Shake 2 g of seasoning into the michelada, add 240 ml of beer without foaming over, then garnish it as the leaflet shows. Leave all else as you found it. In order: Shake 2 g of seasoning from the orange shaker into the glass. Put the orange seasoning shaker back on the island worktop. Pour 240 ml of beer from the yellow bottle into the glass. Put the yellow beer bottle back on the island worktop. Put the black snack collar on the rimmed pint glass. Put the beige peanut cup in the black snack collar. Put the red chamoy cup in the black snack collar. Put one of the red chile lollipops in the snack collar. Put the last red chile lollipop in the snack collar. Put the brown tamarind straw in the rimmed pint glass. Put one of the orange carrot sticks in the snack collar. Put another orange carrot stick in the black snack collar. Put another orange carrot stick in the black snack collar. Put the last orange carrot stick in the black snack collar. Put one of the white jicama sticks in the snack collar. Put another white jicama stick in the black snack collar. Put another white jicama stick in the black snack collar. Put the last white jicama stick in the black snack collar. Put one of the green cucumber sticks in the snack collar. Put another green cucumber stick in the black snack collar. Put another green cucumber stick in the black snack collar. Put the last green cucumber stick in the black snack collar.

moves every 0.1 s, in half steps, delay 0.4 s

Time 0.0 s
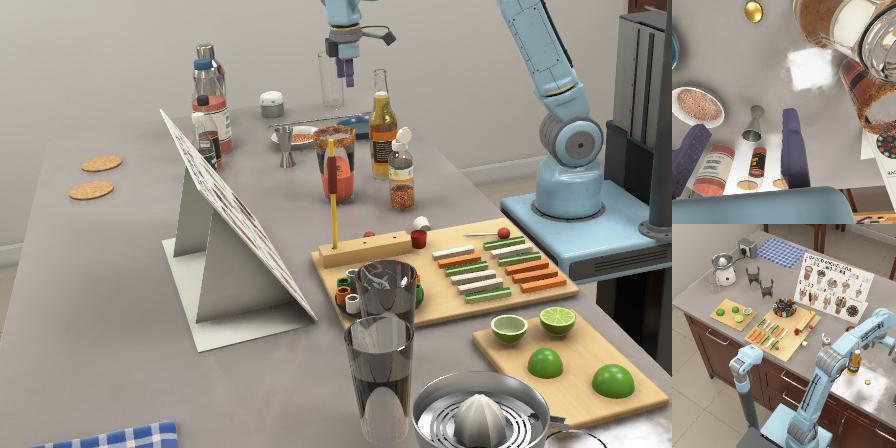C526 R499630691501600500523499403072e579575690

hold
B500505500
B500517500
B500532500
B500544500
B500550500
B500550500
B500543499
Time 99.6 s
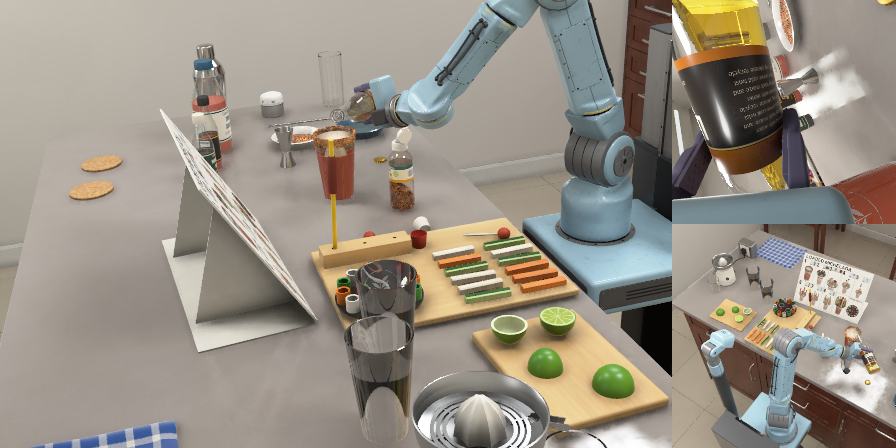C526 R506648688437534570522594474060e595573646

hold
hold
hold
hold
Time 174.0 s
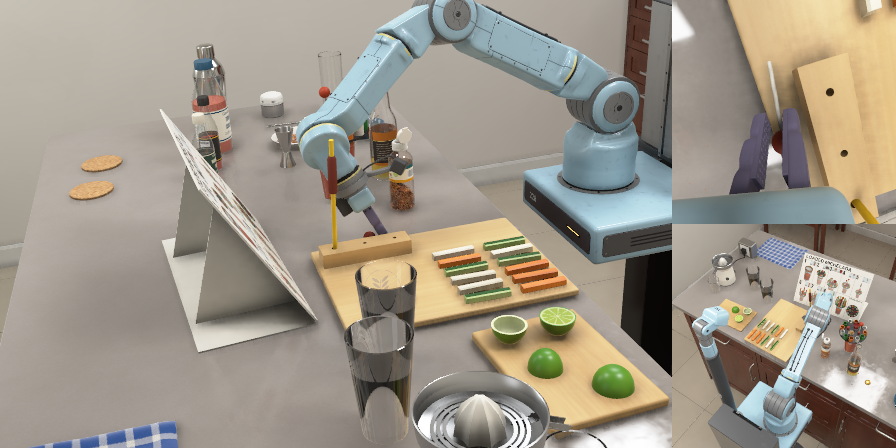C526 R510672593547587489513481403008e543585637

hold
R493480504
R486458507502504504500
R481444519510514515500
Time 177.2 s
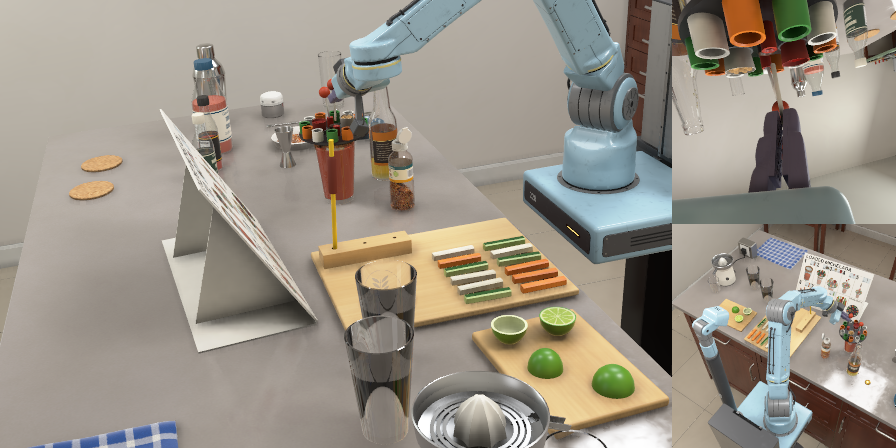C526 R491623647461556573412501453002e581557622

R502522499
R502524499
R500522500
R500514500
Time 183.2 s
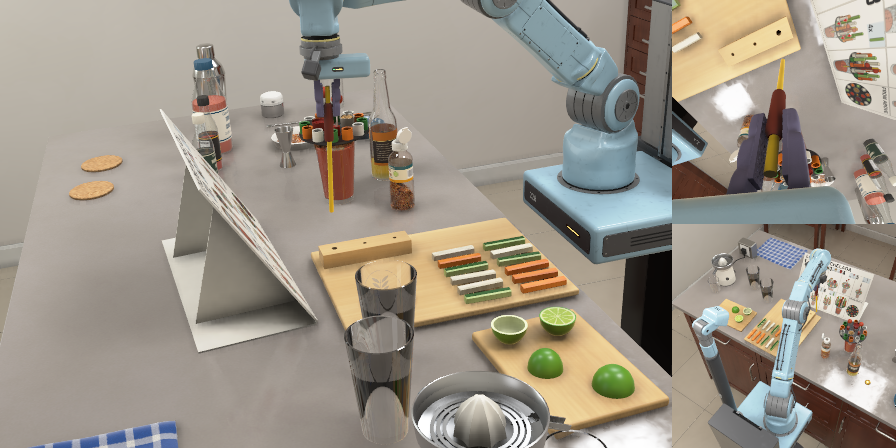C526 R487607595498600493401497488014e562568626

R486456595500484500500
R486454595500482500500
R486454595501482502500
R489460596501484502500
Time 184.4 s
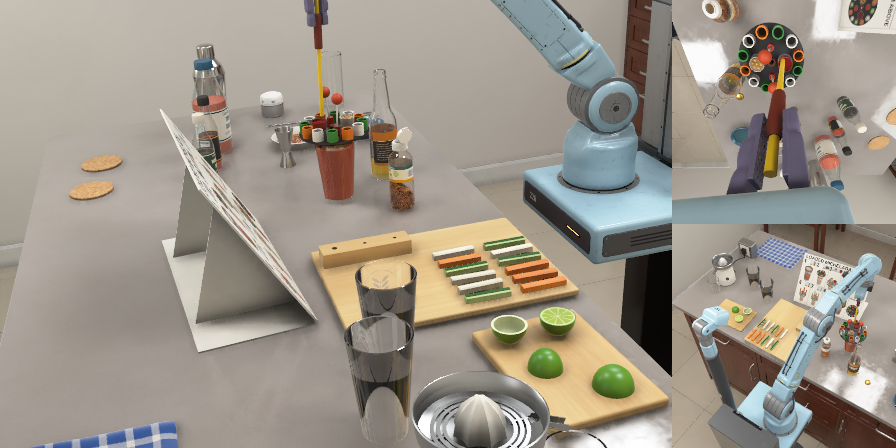C526 R486588652503600492411498454014e562559656

R500500500
R500502500
R501510497502500499500
R502518495
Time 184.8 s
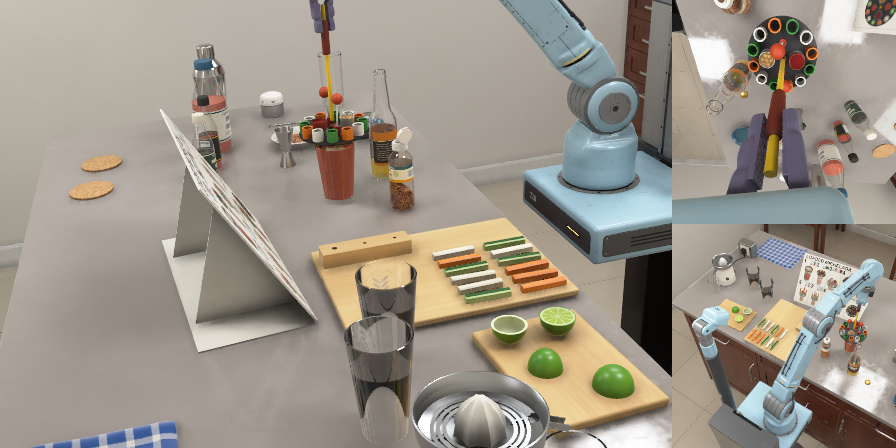C526 R487591653505600492412501453014e564558656

R502528495502500499500
R502538499
R500554500
R500566500
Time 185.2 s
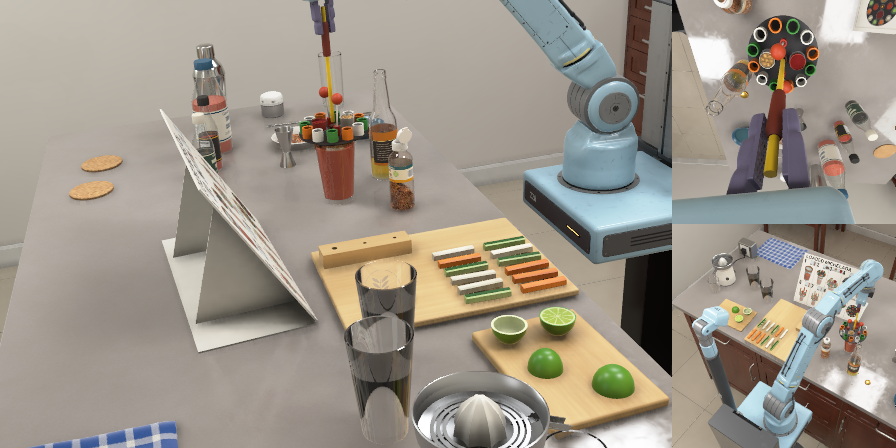C526 R487593652506600493412502453014e564558656

R500572500
R500572500e501498506
R500572500e498500505
R501570502
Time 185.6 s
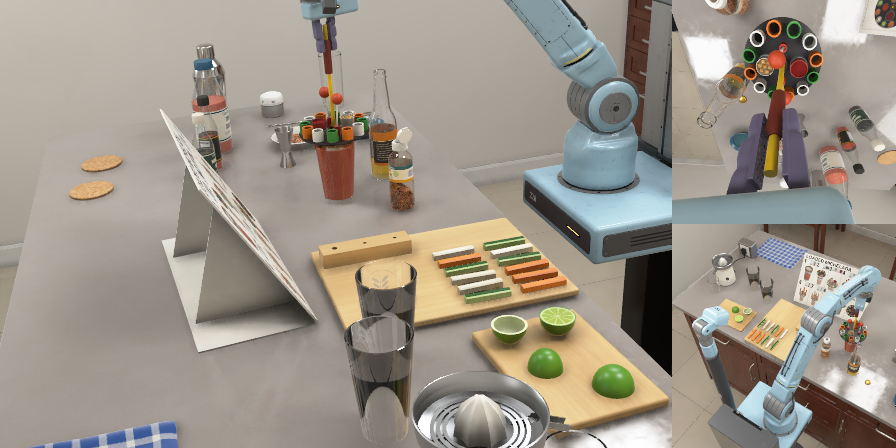C526 R488606652506600493412502453014e566557655

R502562499
R502548499
R500526500
R500508500
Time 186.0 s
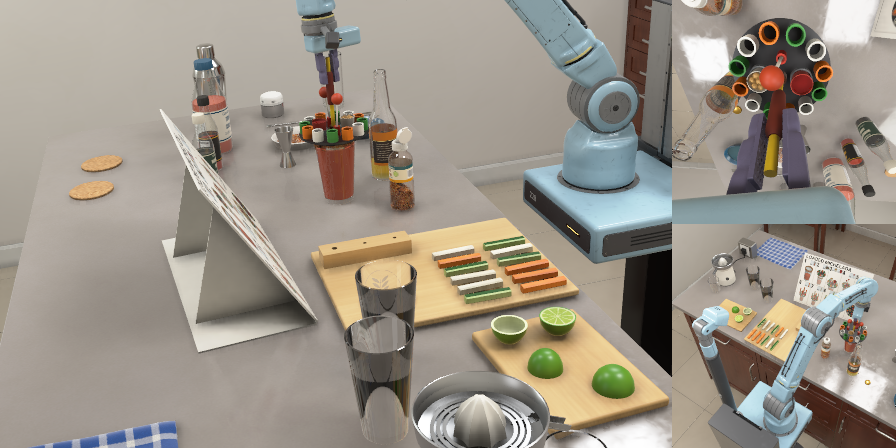C526 R488620652506600493412502453014e565557656

hold
hold
hold
R500500500500500500510
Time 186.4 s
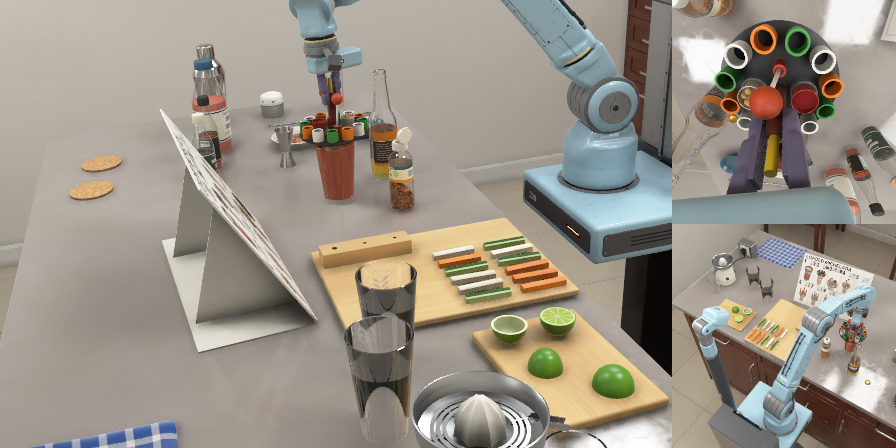C526 R488626652506600493412502453014e564558655

R499500498500500500506
hold
hold
hold
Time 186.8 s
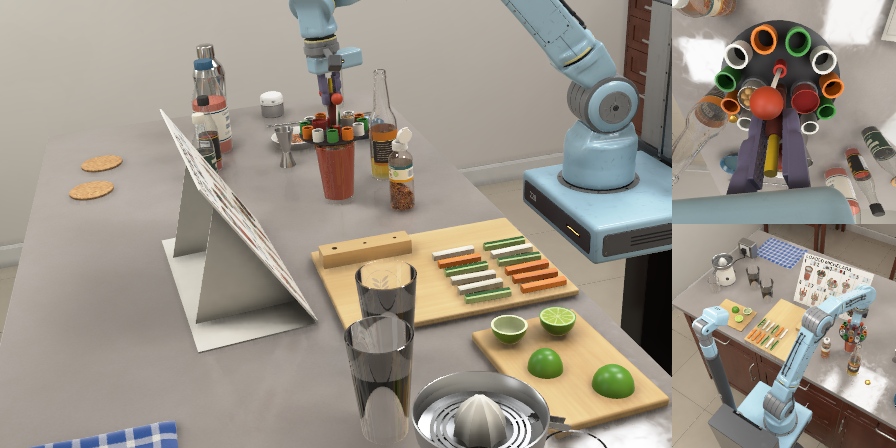C526 R488626652506600493412502453015e564558655

R497500499
hold
hold
hold
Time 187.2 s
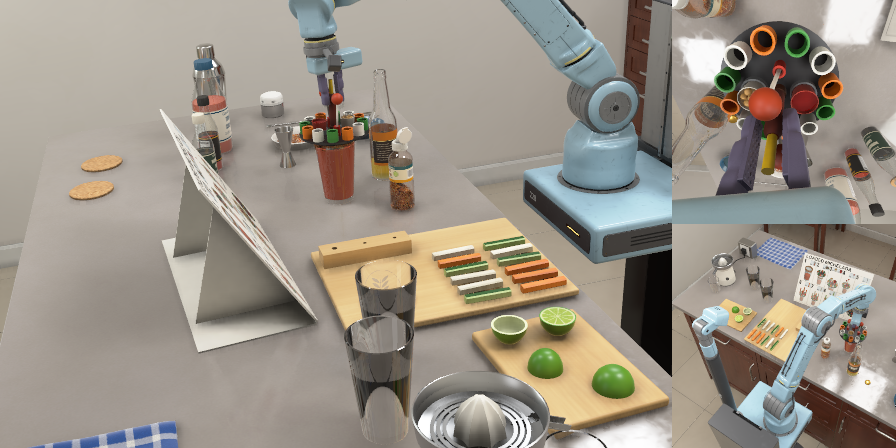C526 R488626652506600493412502453020e564558655

hold
hold
R500478500
R500456500
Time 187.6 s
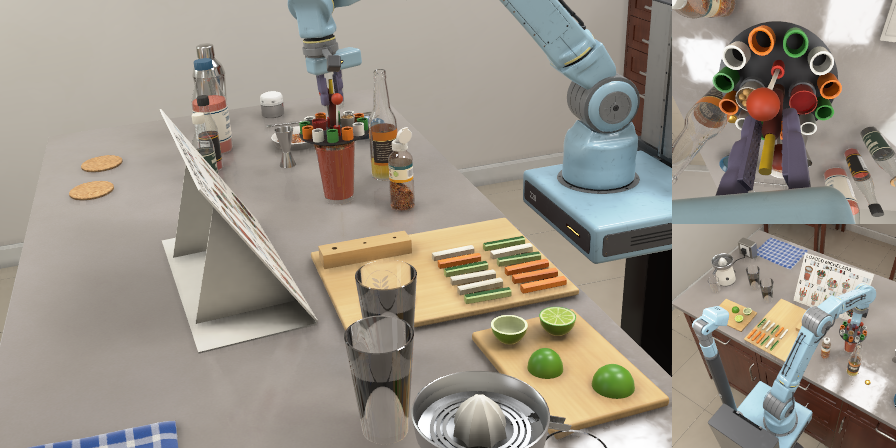C526 R488626652506600493412502453020e564558655

R500442500
R503440496500498500500
R518448475497486495500
R538460451494474488500
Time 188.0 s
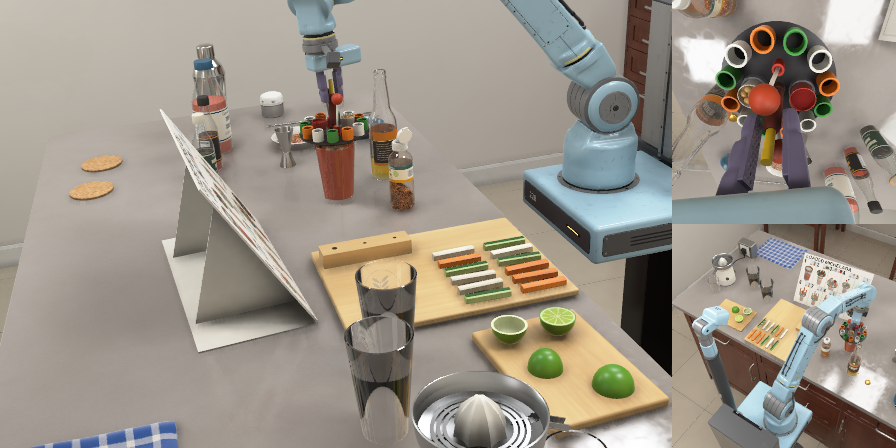C526 R488622652506600493412502453020e564558655

R553490432494470485500
R559518422494470485500
R564534415494470485500
R561536417493472486500
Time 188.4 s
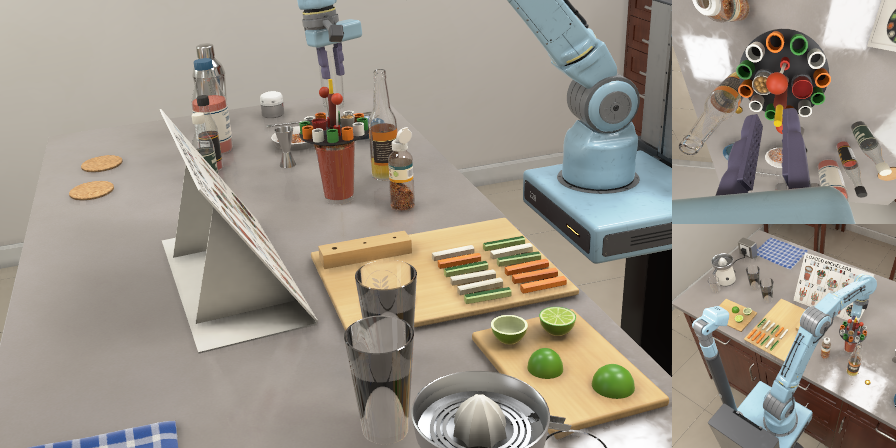C526 R492611647511599492417504444020e567556654

R562538419494474488500
R563540421494474488500
R562542419495474487500
R559540422495474487500
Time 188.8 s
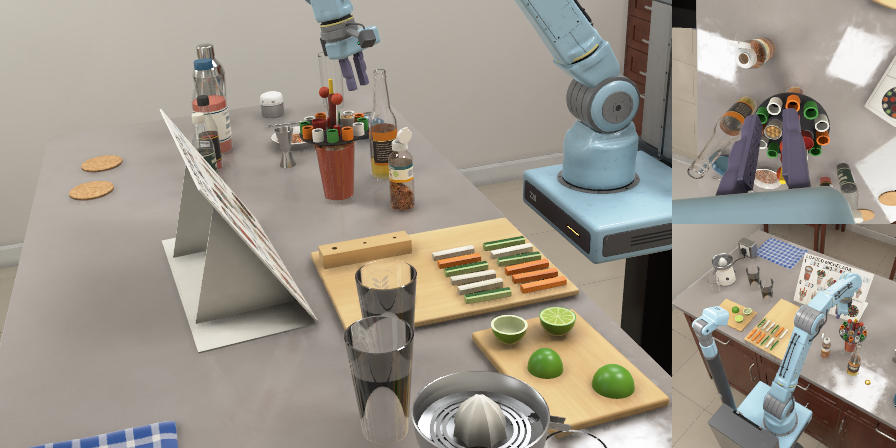C526 R505616629523597491432509427020e571554650

R560540420494474488500
R561540421494474488500
R561540421494474488500
R561540421494476488500
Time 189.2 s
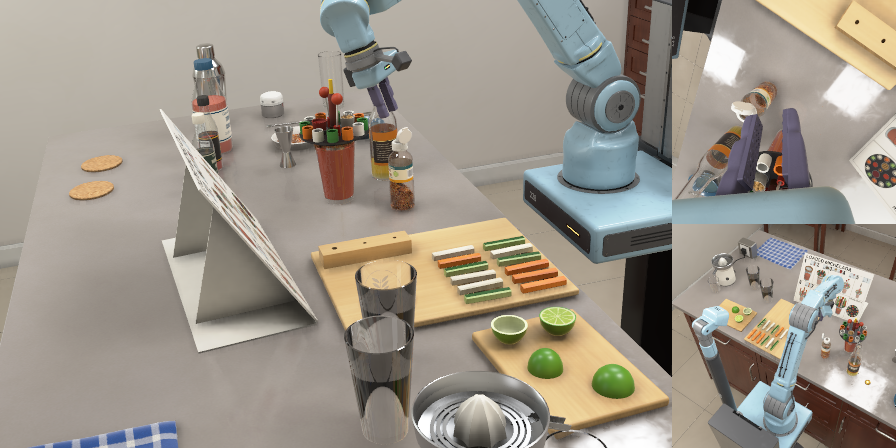C526 R518625612534594493449512415020e573554644

R561542421494476488500
R561542421494474488500
R559540422495474487500
R561540421496474488500
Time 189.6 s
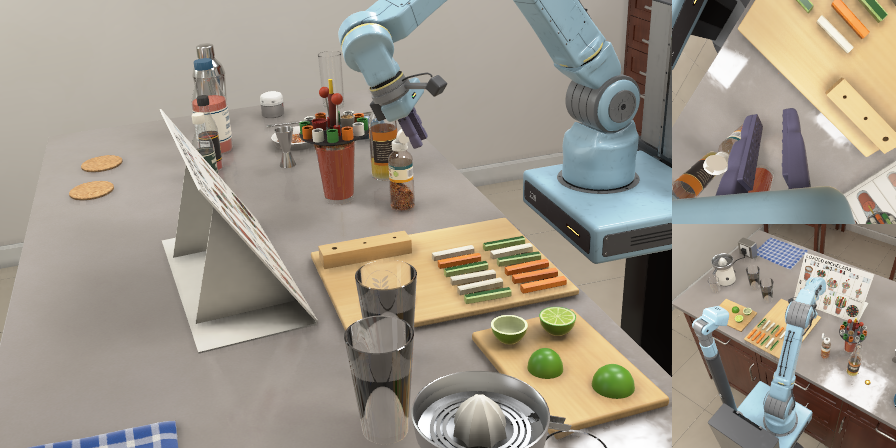C526 R531634595543590496467511406020e572556636

R561542421495474489500
R562542423494474488500
R560544424493474486500
R556548426494474488500
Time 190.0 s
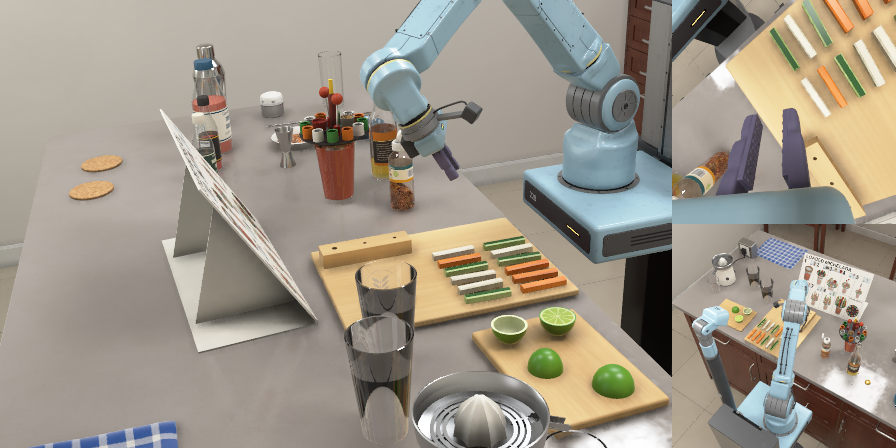C526 R545644576552585503490510401020e569562627

R555556431493472486500
R548562441493470486500
R529558465495476489500
R513546486496486493500
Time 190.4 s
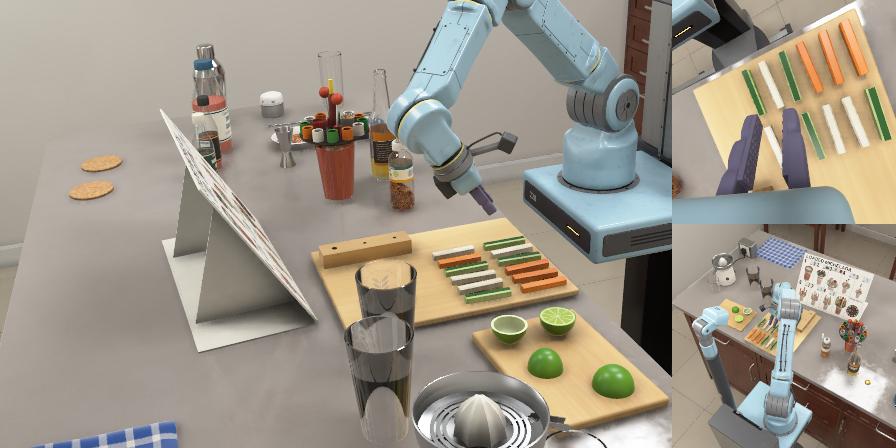C526 R556652561558581509508506400020e566571614

R504526500498494496500
hold
R500500500
hold
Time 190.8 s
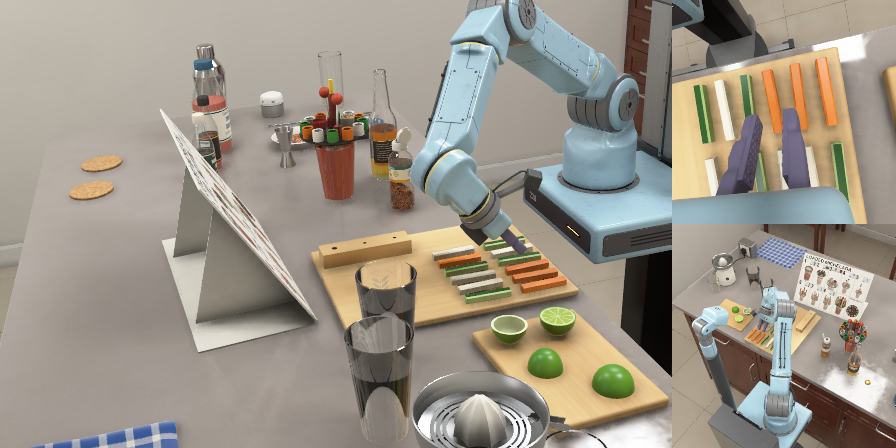C526 R563664553563576517525500403020e563582605

hold
hold
R495514507500498500500
R489528513
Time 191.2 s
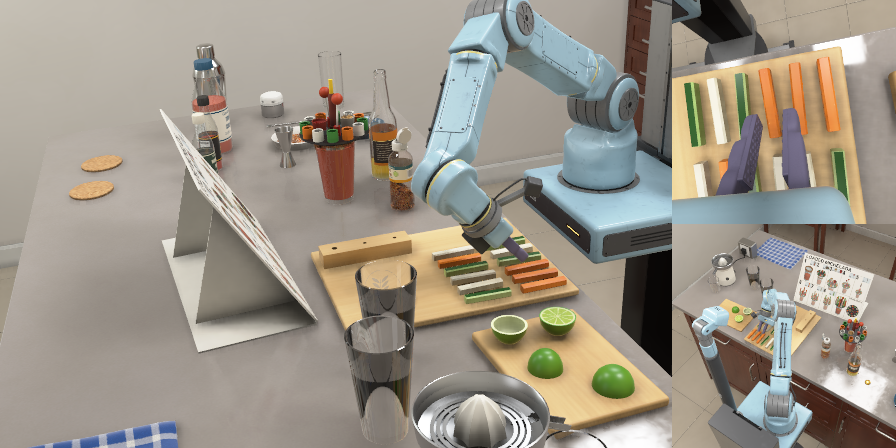C526 R563665553563576517526500403020e563583605

R489536510
R495534503498500501488
R499522503
R498506505
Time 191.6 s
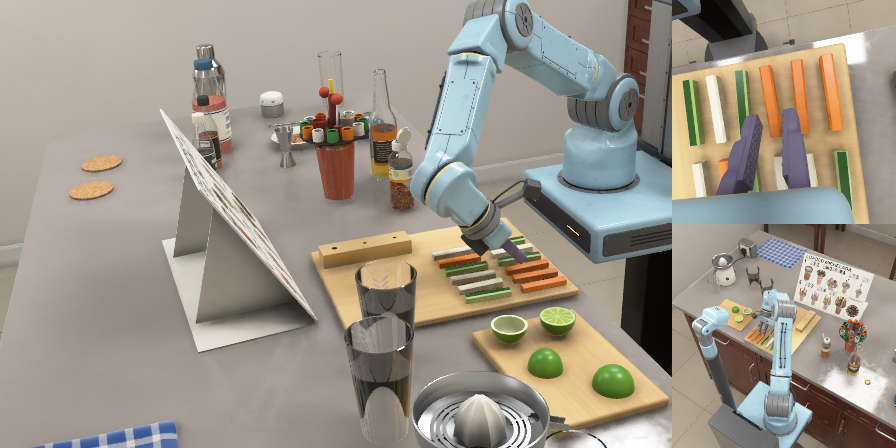C526 R562668554563576518527500404020e561585605

hold
hold
hold
R498478501501500502496
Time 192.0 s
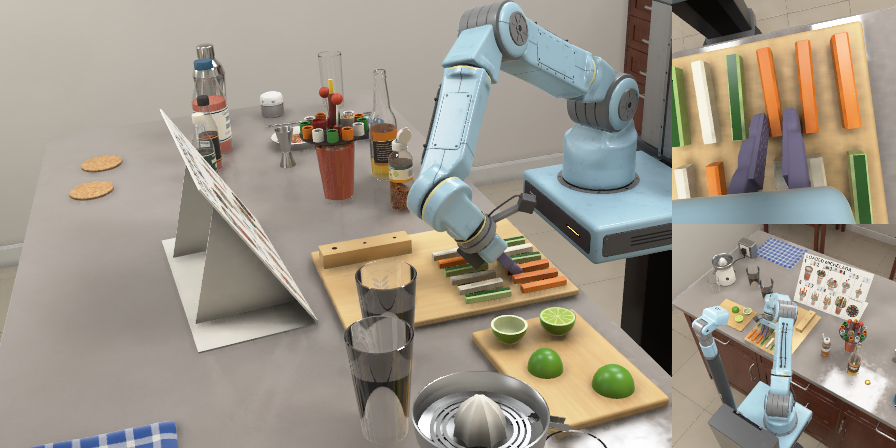C526 R561673555563576517527499404012e560587604

R494454505503502505500
R477438525504510521500
R461436547507516535500
R447438563508520541500
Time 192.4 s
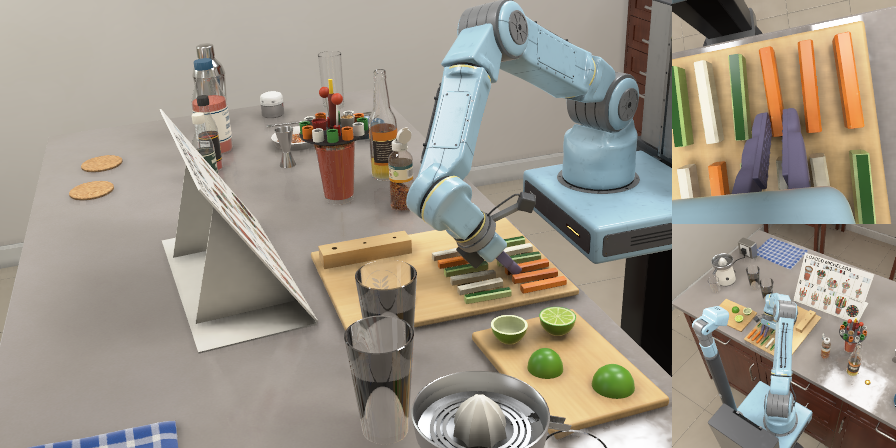C526 R561671555562576517527500404011e561586605

R442446570509520540500e541430553
R437450575509518538500
R438454577509518538500
R438454577509518538500
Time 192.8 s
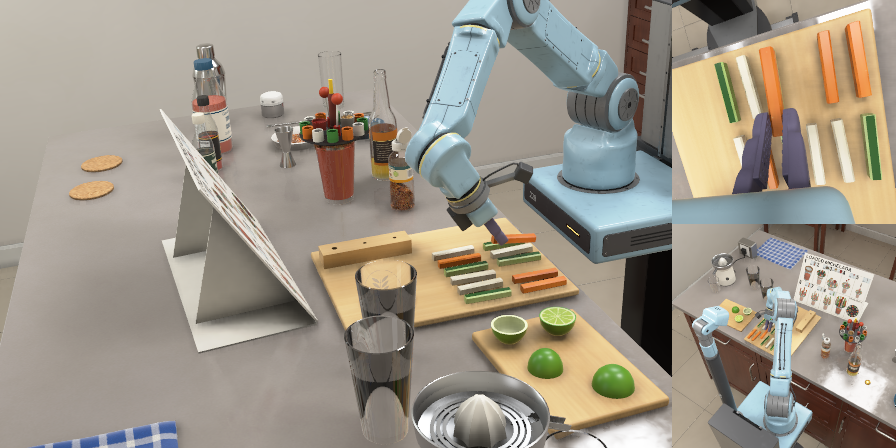C526 R552657566543589515513510401011e569570613

R437454578509518538500
R437454578509518538500
R437454579509518538500
R437452579509518538500
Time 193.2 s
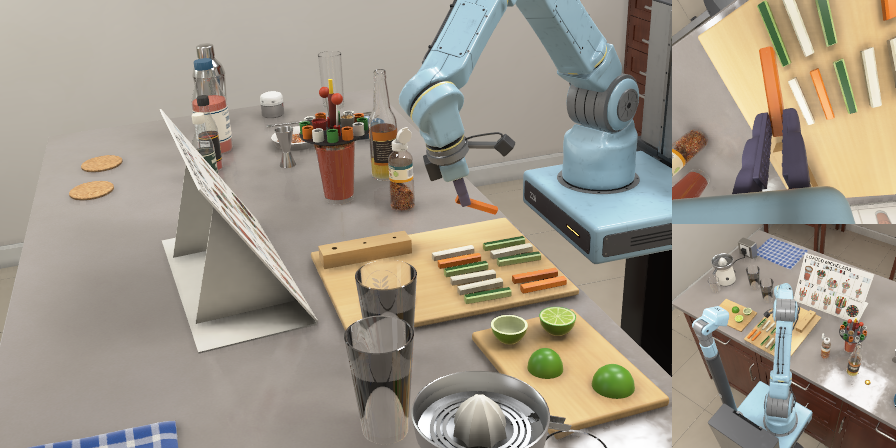C526 R539647583519597516496517402011e578558624

R436452580509518538500
R437452579509518538500
R439452579509518538500
R437452579509518538500
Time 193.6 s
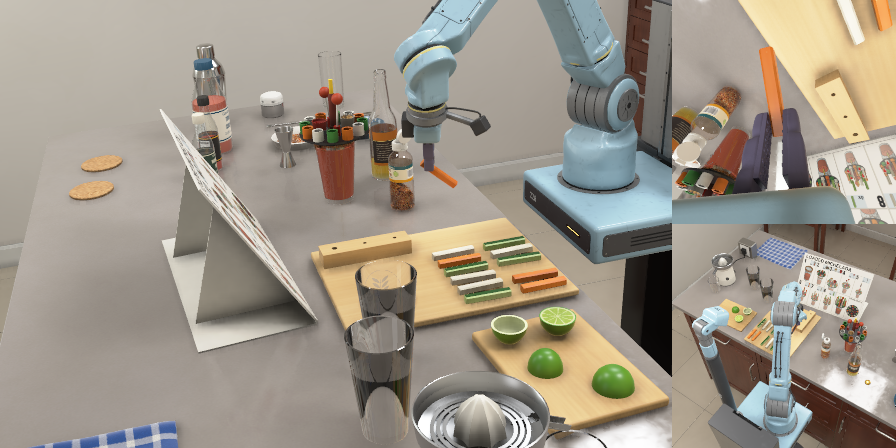C526 R526637600493597521477519405011e586550632

R437452579509518538500
R437452579509518538500
R437454579509520540500
R437462579509520543500
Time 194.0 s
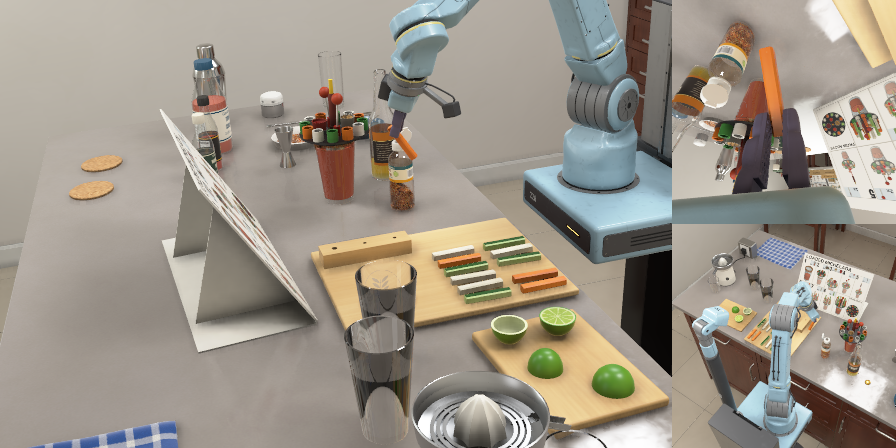C526 R513626618470591530459516410011e592546637

R443474572509520543500
R460496550507516535500
R477514525506510524500
R491514509504506512500
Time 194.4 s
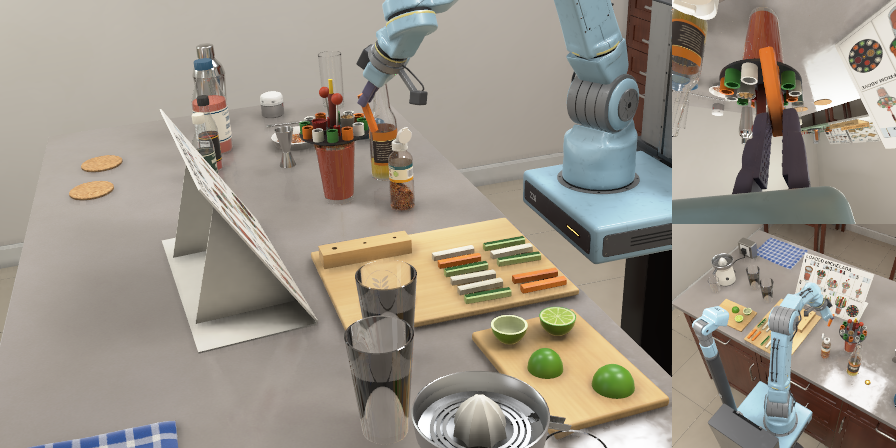C526 R501618633452579539445508417011e594545640

hold
hold
hold
hold
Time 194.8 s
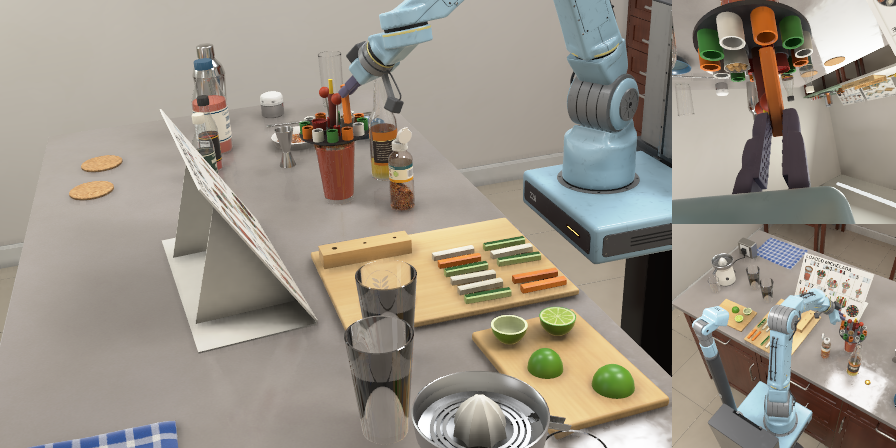C526 R495619641442567547437500422011e593546637

hold
R500508500503500501500
R498518501
R497522499
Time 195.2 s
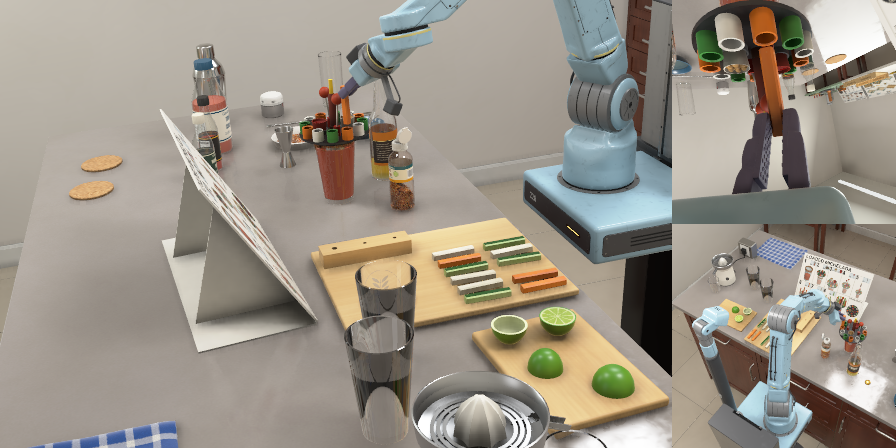C526 R495619641443567547437500422011e593546637

R500520500
R502522499
R500522500
R500514500
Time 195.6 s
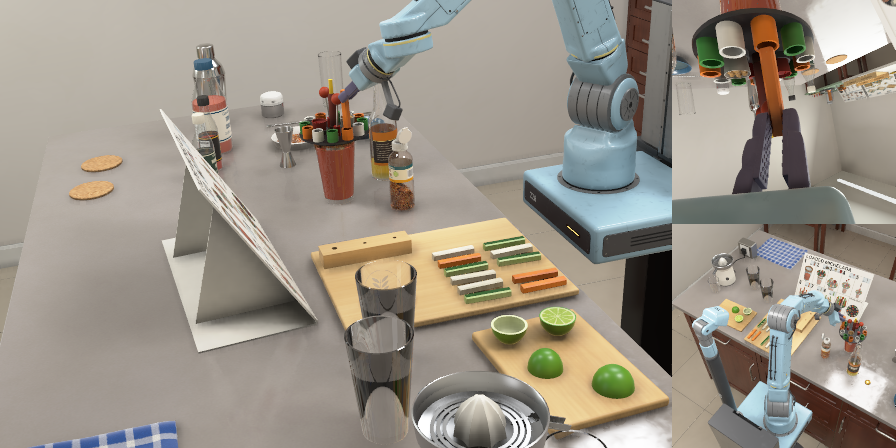C526 R495622641442566548437501422011e591547636

hold
hold
R500500500
R500500500500500500510
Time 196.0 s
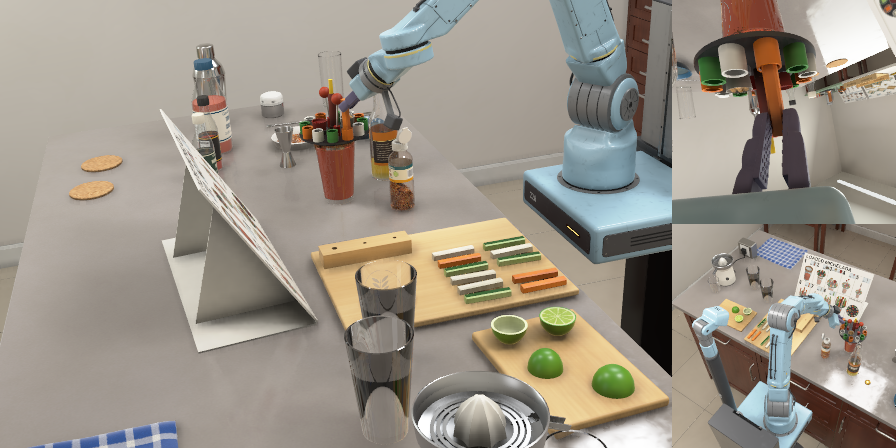C526 R495626641442566548437501423011e590548634

R499500498500500500506
hold
hold
hold
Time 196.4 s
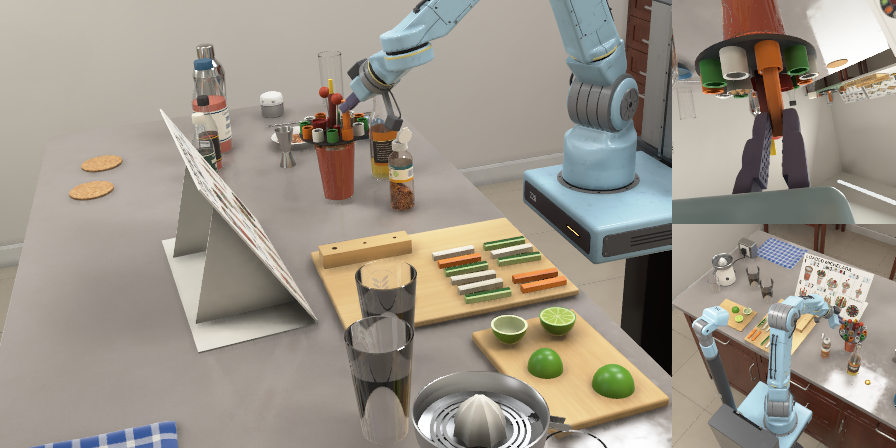C526 R495626641442566548437501422014e590548634

R499500498
hold
R497500499
hold
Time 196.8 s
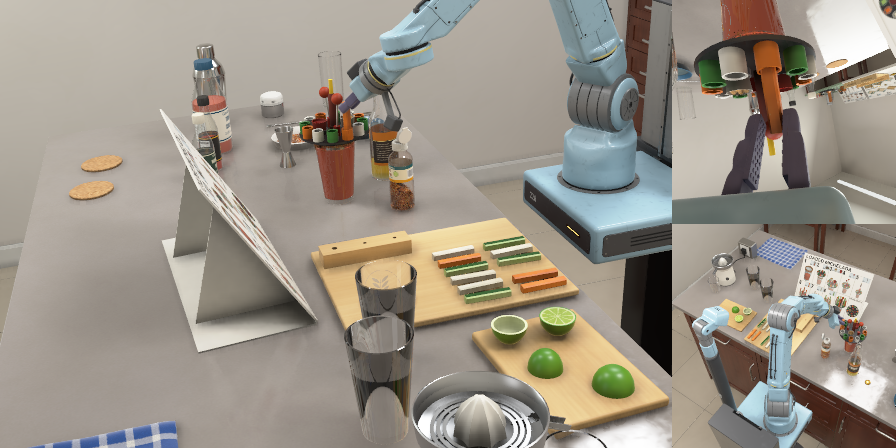C526 R495626641442566548437501422017e590548634

hold
hold
R502478499
R505458493499496494500
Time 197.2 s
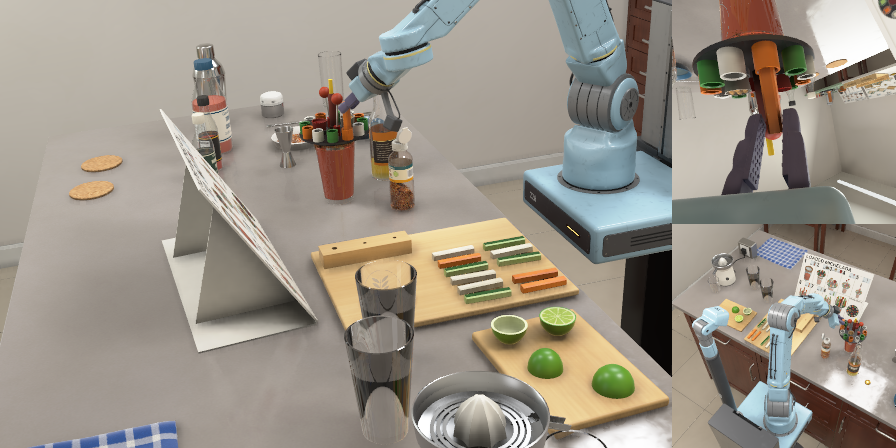C526 R495626640442566548437501422017e590548634

R517468467495488478500
R528496441493480461500
R539524419491476453500
R547544408490474454500
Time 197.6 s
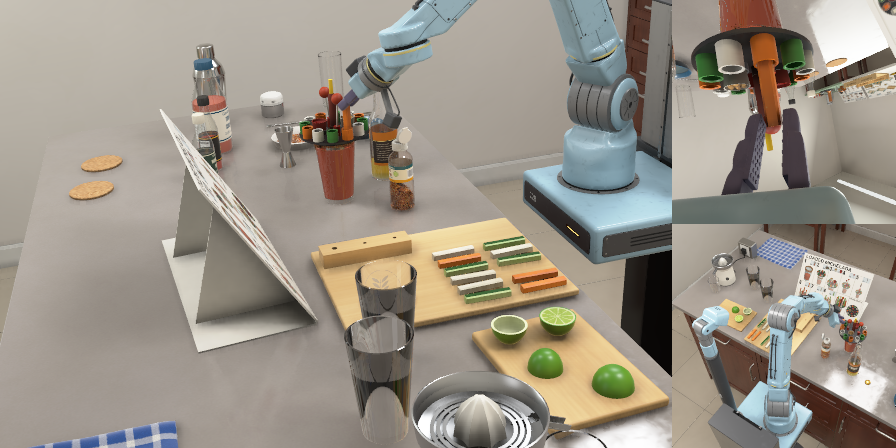C526 R495621640443567547438502422017e591547636

R549554403490474454500
R548554406491476455500
R551556406492476454500
R551556406492476454500
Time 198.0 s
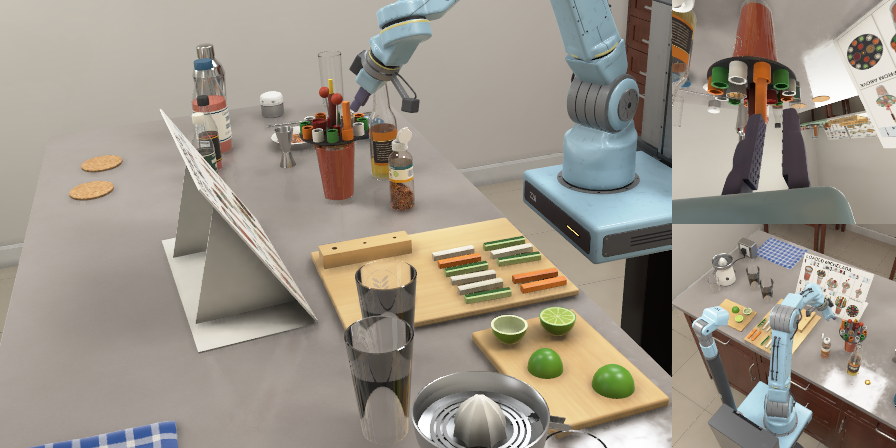C526 R503625624460585534454513412017e590547637

R550556405490476454500
R551554406490476454500
R550552409491478455500
R550552409491478455500
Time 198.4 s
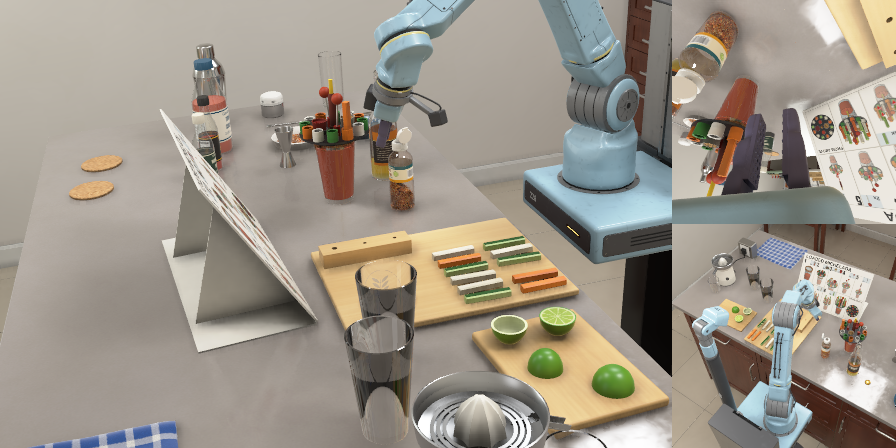C526 R514636603486596523476519405017e582552631

R552554408491476455500
R551554411491476455500
R547558417490476454500
R541560427490476454500
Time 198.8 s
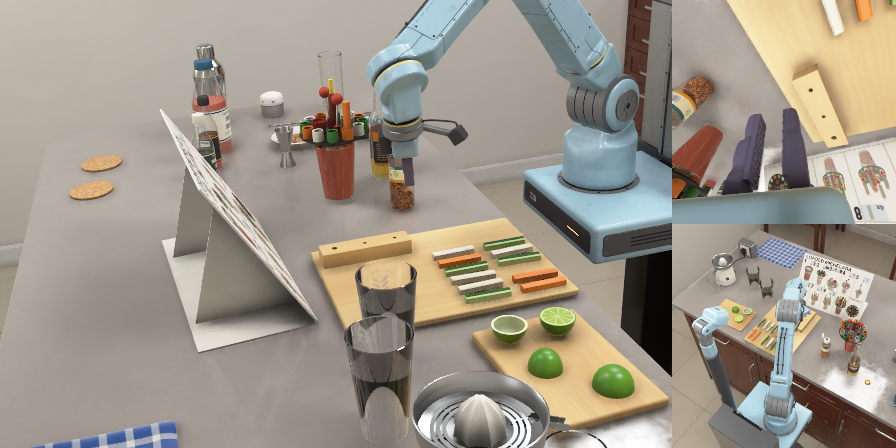C526 R524647583516598516499516401017e571562623

R526556455492480463500
R514546479494488476500
R503526496499496489500
R500510500500498496500
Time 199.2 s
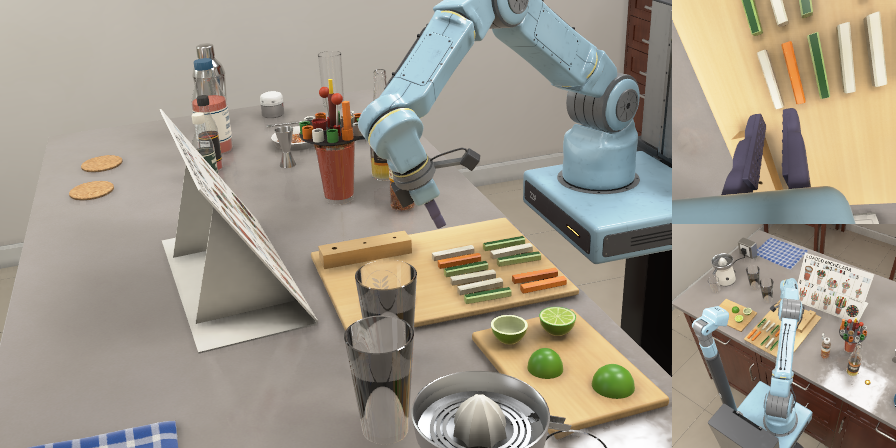C526 R535660563548587514523503403017e559579613

hold
hold
R498514510501506502500
R496530518501510502500e486502516
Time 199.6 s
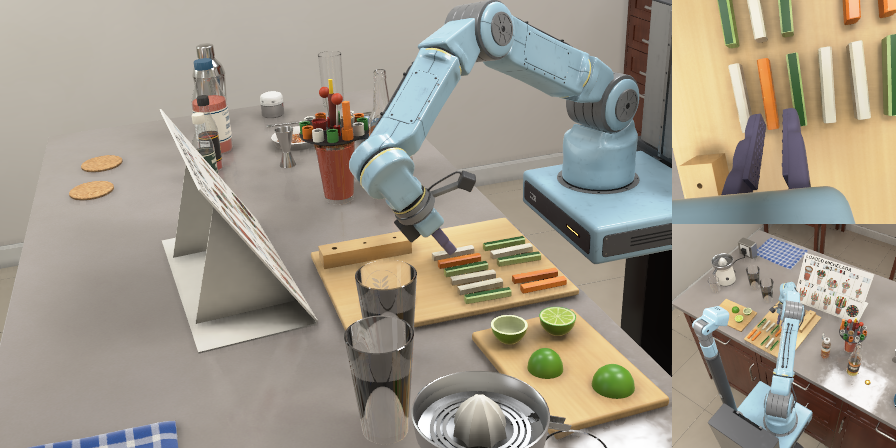C526 R536665562554583515527500404017e555587610

R494536514
R494536505500502500492
R498524501
R499508503
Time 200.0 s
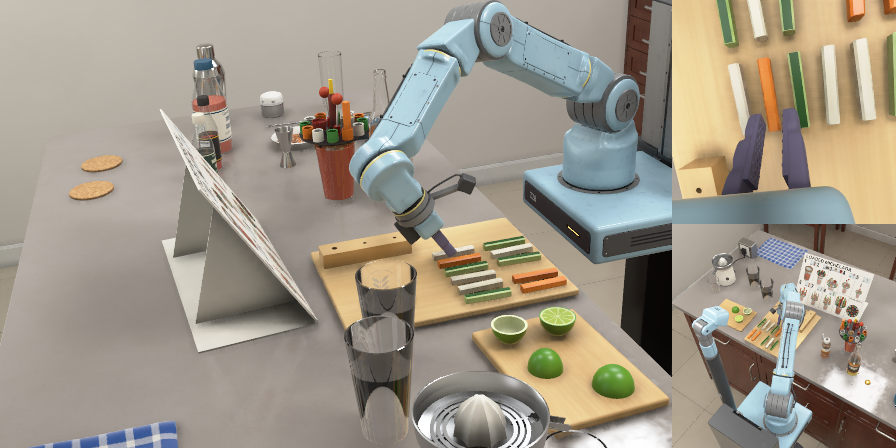C526 R536668564554583514524500403017e554587612

R498500505500500500495
hold
hold
R500500500500500500504
